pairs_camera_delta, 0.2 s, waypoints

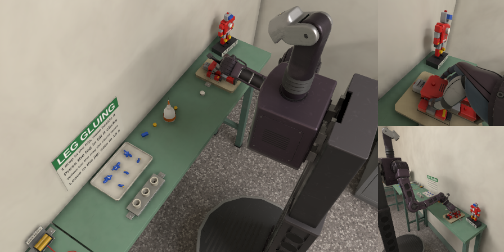R 122 -253 1629, -41 26 87, 55 -69 47, 34, tips 13 8 104, 13 72 105, 5 38 53, -9 36 47, -18 35 43. Base. Camera 1228, 0 -58 -81

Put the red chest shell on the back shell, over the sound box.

position x=+0 y=+5 z=+7 rotation rx=+0.1 ry=+0.2 rz=-0.1 grip=-15 thumb thumb_x=+1 thumb_y=+15 thumb_z=-1 index index_x=+0 index_y=-14 index_z=-1 middle middle_x=+0 middle_y=+0 middle_z=+0 ring ring_x=+0 ring_y=+0 ring_z=+0 little little_x=+1 little_y=-1 little_z=+1 | base forward=+0 left=+0 turn_left=+0.0
